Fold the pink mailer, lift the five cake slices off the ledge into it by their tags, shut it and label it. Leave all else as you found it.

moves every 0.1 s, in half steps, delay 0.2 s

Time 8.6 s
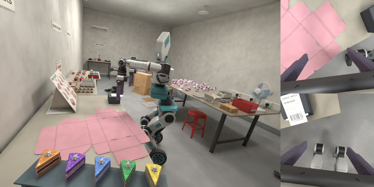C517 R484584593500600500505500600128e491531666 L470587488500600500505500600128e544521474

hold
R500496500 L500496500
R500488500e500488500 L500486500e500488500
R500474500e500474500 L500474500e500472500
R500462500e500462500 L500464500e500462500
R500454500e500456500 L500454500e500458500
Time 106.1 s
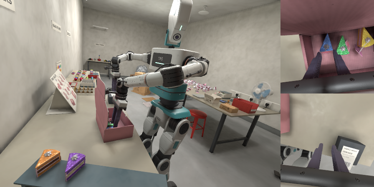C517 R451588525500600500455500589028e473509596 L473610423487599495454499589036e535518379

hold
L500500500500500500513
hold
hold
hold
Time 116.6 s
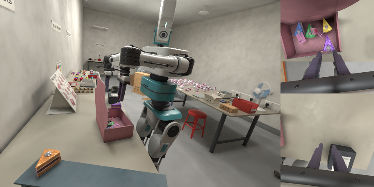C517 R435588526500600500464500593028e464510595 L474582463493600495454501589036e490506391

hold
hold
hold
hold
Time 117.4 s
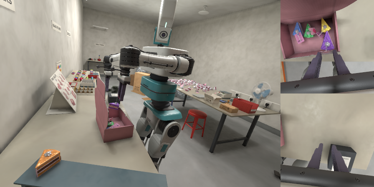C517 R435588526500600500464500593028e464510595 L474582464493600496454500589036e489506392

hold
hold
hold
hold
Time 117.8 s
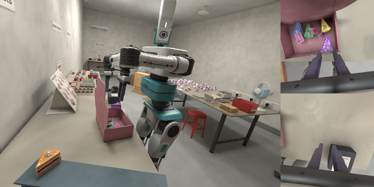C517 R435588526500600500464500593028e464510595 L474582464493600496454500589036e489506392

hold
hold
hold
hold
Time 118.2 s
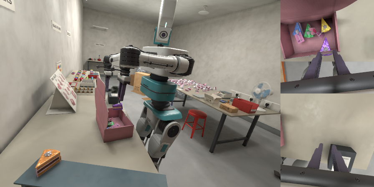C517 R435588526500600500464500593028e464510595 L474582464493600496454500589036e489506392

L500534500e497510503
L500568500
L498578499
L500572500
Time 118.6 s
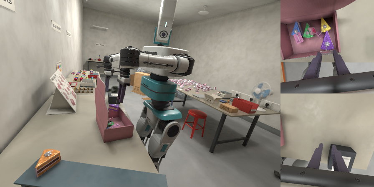C517 R435588526500600500464500593028e464510595 L474587464493600496454500589036e489507393

L500562500
L498552499
L496542494499500504500
L491534484
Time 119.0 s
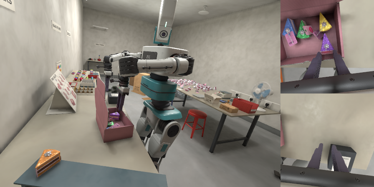C517 R435588526500600500464500593028e464509595 L474603464493600496454500589036e489516394

L487524473498500506500
L485514468497500507500
L491506479498500506500e504494491
Le500494500
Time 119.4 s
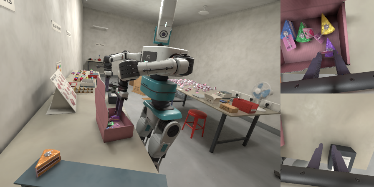C517 R435588526500600500464500593028e464509595 L472609459489599494454500589036e490520393

hold
hold
hold
L500500500500500500514
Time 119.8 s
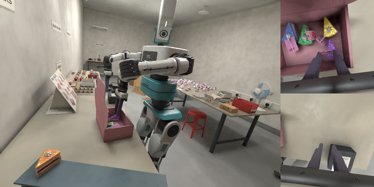C517 R435588526500600500464500593028e464509595 L471610458488599493454500589036e491519392

hold
hold
hold
hold
hold
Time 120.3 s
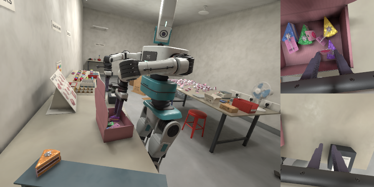C517 R435588526500600500464500593028e464509595 L471610458488599493454500589050e491519392

L503494503500500500508
L518462515501500496500
L532428523505498493503
L536416497502494494500e504454484
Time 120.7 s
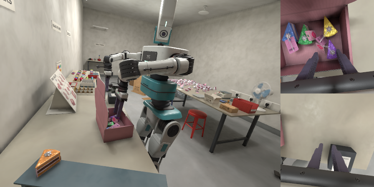C517 R435588526500600500464500593028e464509595 L471609458488599493454500589058e491519392

L529418460496488499500e514446465
Re500506500 L523422430496484500500e531446443
L520424409493482502500
L518428398492478503500
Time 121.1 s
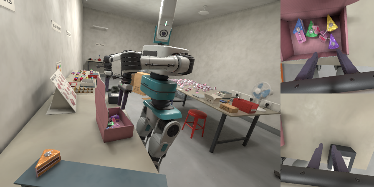C517 R435588526500600500464500593028e464509595 L478592457490599494450501586061e492509388

L516436393492478505500
L512446387490476505500
L511454380488474504500e584464432
L511460378488472504500
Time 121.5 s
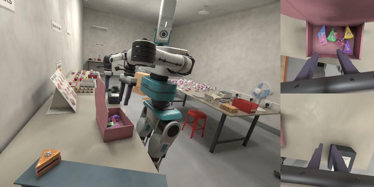C517 R435588526500600500464500593028e464509595 L482576435488599488437502578061e504499371

L509462377489472506500
L510462375489474506500
L510462375488474504500
L509462377488472504500
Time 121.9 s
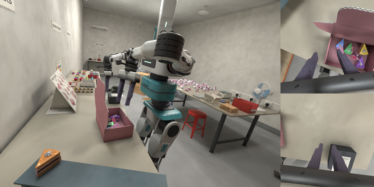C517 R435588526500600500464500593028e464510595 L484567409488597478422505563061e525494356

L509462377489472506500e588498478
L512462376489474506500e583500485
L509464377487474506500
L502472385487474506500
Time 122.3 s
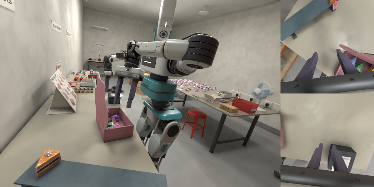C517 R435588526500600500464500593028e464509595 L486559382489594469411505546061e546494349

L491482396487474506500
L473506416490478505500
L451530438492484503500
L428554459494488504500e438502506
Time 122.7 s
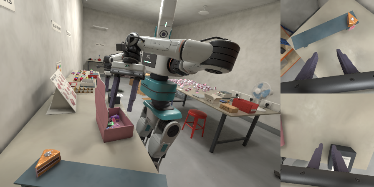C517 R435588526500600500464500593028e464509595 L487552357492591459404504527061e558496347

L411572476494490504500
L405580484495492502500
L404584488495492502500
L402584487494490504500
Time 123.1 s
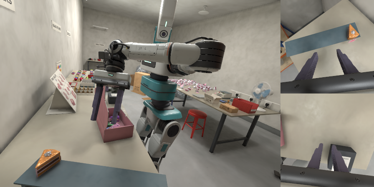C517 R435588526500600500464500593028e464509595 L473563346495589455401503516061e546497348

L402584487496490505500e403538539
L402584487496492505500e406540549
L409580490496494505500e414542555
L443550497e449532536
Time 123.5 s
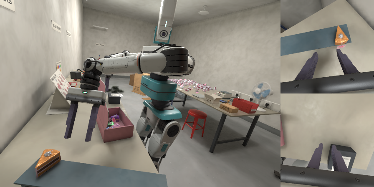C517 R435588526500600500464500593028e464509595 L453580343498588452400502508061e524504355

L478518502499500504500
hold
hold
hold
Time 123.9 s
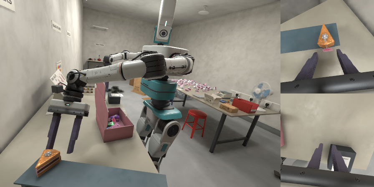C517 R435588526500600500464500593028e463509595 L440591341499587450400501504061e512510363

hold
L499518491
L497538480
L499546476
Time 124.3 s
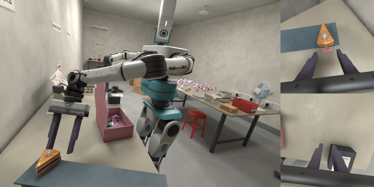C517 R435588526500600500464500593028e463509595 L440591341498587450400500504061e512510363

L499542476500500500474
L499524487
L499508497
hold
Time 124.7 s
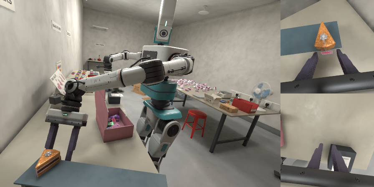C517 R435588526500600500464500593028e463509595 L440600336498587450400500504061e511515364

hold
hold
hold
hold
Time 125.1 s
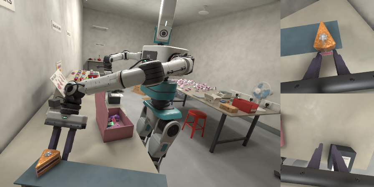C517 R435588526500600500464500593028e464509595 L440601336498587450400500504036e511516364

L499498502504500500500
L500490511526500499500
L502476522548500497500
L501450520555500498500
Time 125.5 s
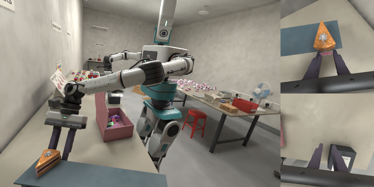C517 R435588526500600500464500593028e464509595 L440601336498587451400500504036e512516364

L499426514550500498500
L498416499532500500500
L500420485515500500500
L501436470
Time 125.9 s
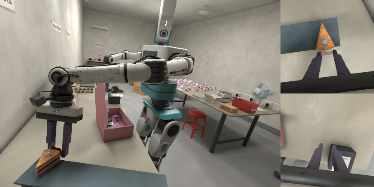C517 R435588526500600500464500593028e464509595 L440590340500599486400500504036e513513362

L499450465
L501452481
L510448502500502500500e517470489
L535460516500508500500e552470465
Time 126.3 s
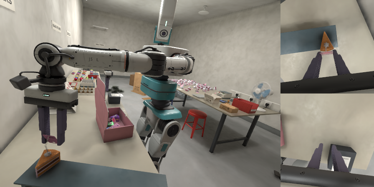C517 R435588526500600500464500593028e464509595 L440576335500600493400500504036e511507364

L562478522498514499500
L577486528500518500500
L592486534500520500500
L606486541501524498500
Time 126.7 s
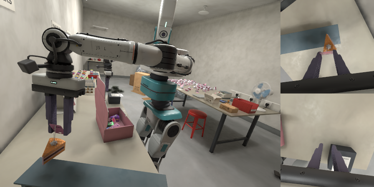C517 R435588526500600500464500593028e464510595 L447567337499600492400500510036e521502357

L611486550501526498500
L608490559503528499500
L598498575503530499500e592504489
L585506589501534498500e572502496
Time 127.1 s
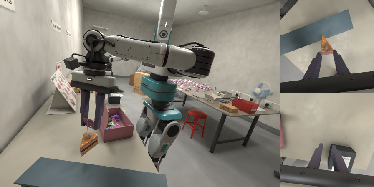C517 R435588526500600500464500593028e464510595 L469564346497600492404500527036e545502348

L574512602501536498500e554502500
L566516612501536498500
L556520614501536498500
L547524617501536498500
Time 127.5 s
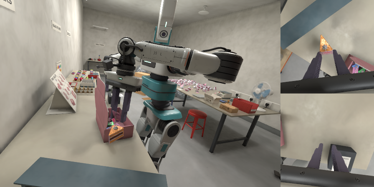C517 R435588526500600500464500593028e464509595 L488565365495600493414500550036e563502347

L526528620503536499500
L508532621503536499500
L491538623503538499500e387502509
L482540622502536501500e368504524
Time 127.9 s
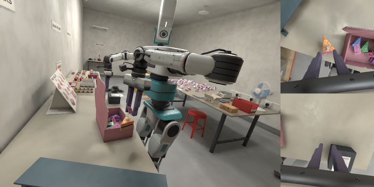C517 R435588526500600500464500593028e464509595 L498570390494600493430500572036e560503347

L481536609502526501500e375508533
L483530592502516501500
L485526578502508501500
L487522566
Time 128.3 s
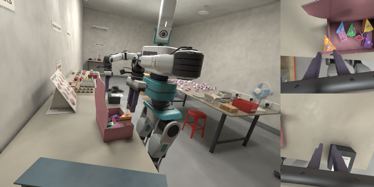C517 R435588526500600500464500593028e464510595 L495578415492600495450501587036e533504351

L491514539
L497504514
hold
hold
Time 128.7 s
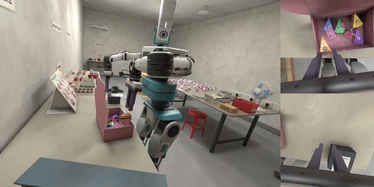C517 R435588526500600500464500593028e464510595 L493582429492600495453501588036e517507360

hold
hold
hold
hold
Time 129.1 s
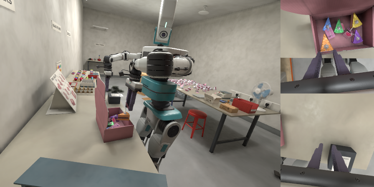C517 R435588526500600500464500593028e464510595 L493582429492600496453500588036e517507360

hold
hold
hold
hold
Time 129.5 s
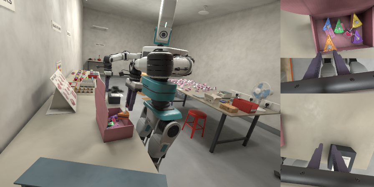C517 R435588526500600500464500593028e464510595 L493582429492600496453500588036e517507359

hold
hold
hold
hold
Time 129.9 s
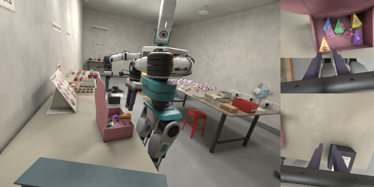C517 R435588526500600500464500593028e464510595 L493582429492600496453500588036e517507359

hold
hold
hold
L498534499
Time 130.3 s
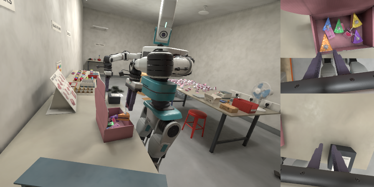C517 R435588526500600500464500593028e464510595 L493582429492600496453500588036e517507359

L498568499500502500500
L500578500
L500572500
L500562500e500532506
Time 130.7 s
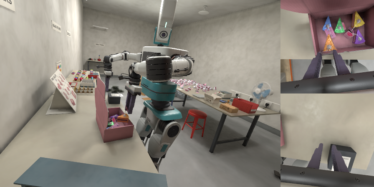C517 R435588526500600500464500593028e464510595 L493590429492600496454500589036e517512360

L500554500e500524504
L491542501499500502500
L482534502499500504500
L470522505498500506500
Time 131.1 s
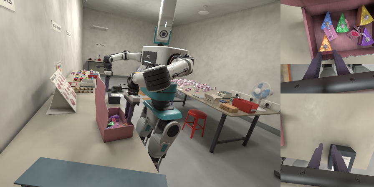C517 R435588526500600500464500593028e464509595 L492604429492600496454500589036e517520361

L466514506497500507500
L477506504
hold
hold
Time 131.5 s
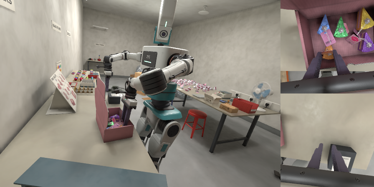C517 R435588526500600500464500593028e464509595 L487610430488599494454500589036e514523364

hold
L500502500500500500513
hold
hold
hold
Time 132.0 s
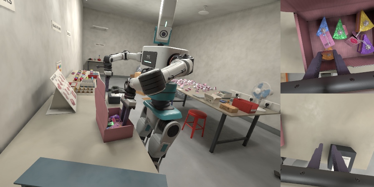C517 R435588526500600500464500593028e464509595 L486610430488599494454500589036e514523364

hold
hold
hold
hold
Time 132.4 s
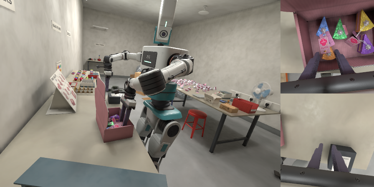C517 R435588526500600500464500593028e464509595 L486610430488599494454500589049e514524364

L508486501500500500506
L524462505501500496500
L533446509502500494512
L536442508502500494500e501466492
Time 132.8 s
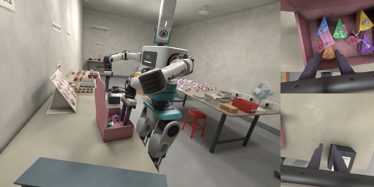C517 R435588526500600500464500593028e464509595 L487608430488599494454500589049e514523364

L529456507502500494500
L514478503
hold
hold
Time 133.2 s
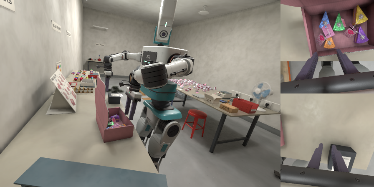C517 R435588526500600500464500593028e464509595 L494597432492600496454500589061e514517362

hold
B496500500
B484500500
L502500501 B469500501
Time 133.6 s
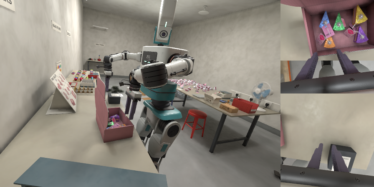C517 R435588526500600500464500593028e464509595 L494597432492600496454500589061e514517362

B456500501
B448500501
B445500501
B448500501
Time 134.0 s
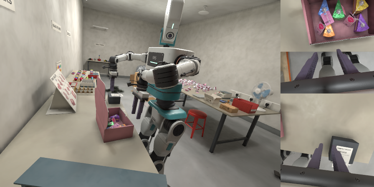C517 R448588532500600500464500593028e474509600 L508597438492600496454500589061e526517367

B456500500
B469500500
B485500500
hold
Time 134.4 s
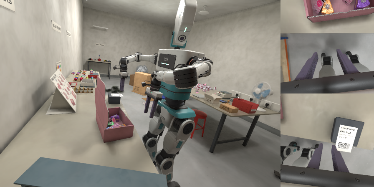C517 R469587541500600500464500593028e495509608 L528597446492600496454500589061e547517376

hold
hold
hold
hold
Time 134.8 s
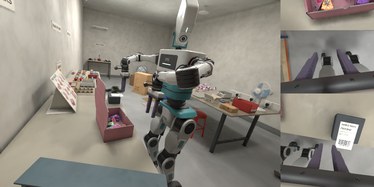C517 R470588541500600500464500593028e499509610 L529597447492600496454500589061e550517377

hold
R476490463492474503505 L466480467499526497500
R449482427487448506508 L434458433497552492497
R440478412484438507500 L424448419497562490500
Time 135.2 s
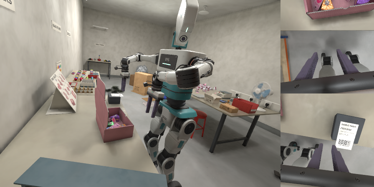C517 R469588540500600499461501592028e498509610 L529597446493600496456500590061e550517377

R442478413483438506509 L427446418497562492500
R444476414483438506500 L437440415496560494500
R444478414484438509503 L447434411496558494500
R444478414484438509500e463496447 L453432406496556494497
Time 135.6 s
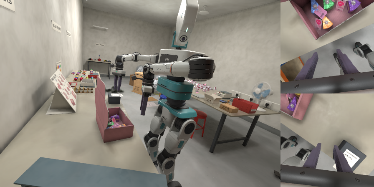C517 R457583521499599486424508564040e489510601 L512585428497600496500504600058e558507372

R445478414482438508503 L455430407496554494495
R445476414482440508500 L449436411497554492500
R447478417484440509504 L440444418497556492500
R447478417484438509500 L422460431496558494500e458480524
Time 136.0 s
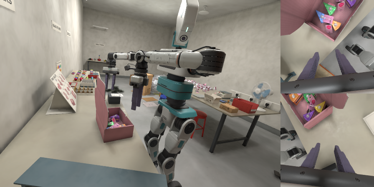C517 R444578502503597474403509522046e480510587 L502569408500600495541504591053e564499369

R447478417484438509503 L408474445496560494500
R447478421484442509500 L399488456494560493500
R450480429484446507500 L395496466494558493500
R467488453489464506500 L427500478495540496500
